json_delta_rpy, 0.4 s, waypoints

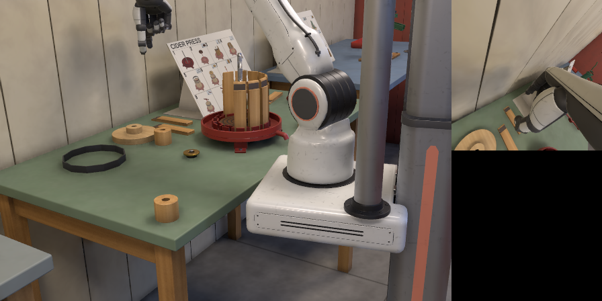R 712 -433 1042, 9 -5 -99, 26 -96 7, 46, tips 24 23 175, 21 119 183, 9 62 106, -14 57 94, -31 55 85. Base. Camera -122 1125 1302, 32 -88 -34, -94 -33 -3

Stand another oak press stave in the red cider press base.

{"arm": {"position": {"x": 0.0, "y": 0.1, "z": 0.1}, "grip": 0.71, "thumb": {"thumb_x": -2.3, "thumb_y": -38.1, "thumb_z": -0.1}, "index": {"index_x": 0.0, "index_y": 29.2, "index_z": -6.9}, "middle": {"middle_x": 0.0, "middle_y": 0.0, "middle_z": -0.1}, "ring": {"ring_x": 0.0, "ring_y": 0.0, "ring_z": -0.1}, "little": {"little_x": 0.6, "little_y": 0.0, "little_z": 0.0}}, "base": {"forward": -0.1, "left": -0.1, "turn_left": 0.0}}
